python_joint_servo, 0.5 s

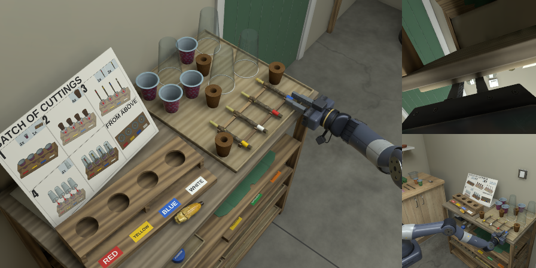R joints 38 92 32 -62 -50 -132, 779 -369 26, 100 8 -5, -8 100 0, 26. Torso joints 492. Base. Camera 274 550 1139, 43 -43 -79, -70 -71 1
arm.servo_j([0.662, 1.597, 0.554, -1.080, -0.871, -2.306])
arm.gripper.move(0.026)
torso.move(0.492)
base.move(0.000, 0.000, 0.000)

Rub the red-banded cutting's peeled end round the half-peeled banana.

arm.servo_j([0.639, 1.393, 0.904, -0.969, -0.936, -2.470])
arm.gripper.move(0.027)
